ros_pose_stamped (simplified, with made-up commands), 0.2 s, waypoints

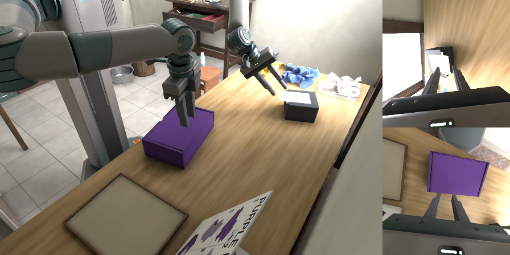R 609 -155 162, -1 12 -99, -8 99 12, 35. L 777 246 105, 62 26 -74, -71 -23 -67, 40. Base. Camera 950 -649 617, -43 64 -63, 85 53 -4
right_pose: {position: {x: 0.6092, y: -0.1546, z: 0.1620}, orientation: {x: 0.041, y: -0.997, z: -0.061, w: 0.004}}
right_gripper: {position: 0.0353}
left_pose: {position: {x: 0.7774, y: 0.2455, z: 0.1047}, orientation: {x: -0.762, y: 0.540, z: -0.189, w: 0.304}}
left_gripper: {position: 0.0396}
base: {forward: 0.0000, left: 0.0000, turn_left: 0.000}

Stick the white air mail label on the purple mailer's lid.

right_pose: {position: {x: 0.6097, y: -0.1547, z: 0.1617}, orientation: {x: 0.041, y: -0.997, z: -0.069, w: 0.005}}
left_pose: {position: {x: 0.7981, y: 0.2485, z: 0.0796}, orientation: {x: -0.762, y: 0.540, z: -0.191, w: 0.302}}
base: {forward: 0.0004, left: 0.0001, turn_left: 0.000}
